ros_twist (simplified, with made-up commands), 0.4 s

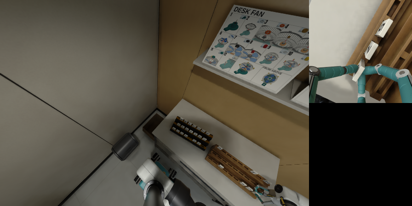R 463 -645 63, 0 0 -100, 100 1 0, 3, tips 0 -11 197, 3 5 196, -4 5 197. Base. Camera 34 34 1128, 41 38 -83, 67 -74 -1

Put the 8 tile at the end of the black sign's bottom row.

twist: {linear: {x: 0.009, y: 0.075, z: 0.154}, angular: {x: 0.00, y: 0.00, z: 0.02}}
gripper: {position: 0.038}
thumb: {thumb_x: 0.000, thumb_y: 0.000, thumb_z: 0.000}
index: {index_x: 0.000, index_y: 0.000, index_z: 0.000}
middle: {middle_x: 0.000, middle_y: 0.000, middle_z: 0.000}
cmd_vel: {linear: {x: 0.000, y: 0.000}, angular: {z: 0.000}}
